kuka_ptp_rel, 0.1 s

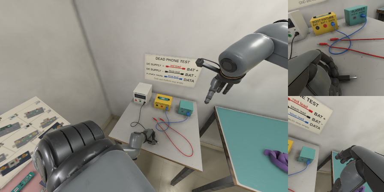R joints 101 35 -67 84 -110 88 -111, 558 88 425, 0 0 -100, 100 0 0, 96, tips 17 -13 122, 29 106 123, 6 107 125, -18 107 121. L joints -28 47 -33 118 -21 -43 105, 383 250 -2, 20 -33 -92, -83 -56 2, 0, tips 17 -35 106, 24 -52 108, 6 -44 66, -13 -41 58. Torso joints 735. Base. Head 46 41. Camera 108 61 699, 53 55 -65, 72 -69 0

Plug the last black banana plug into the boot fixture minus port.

R: PTP_REL {A1 0.00, A2 0.07, A3 0.02, A4 0.11, A5 0.01, A6 0.02, A7 0.04}
L: PTP_REL {A1 -0.19, A2 0.22, A3 0.13, A4 0.61, A5 0.19, A6 -0.33, A7 -0.15}
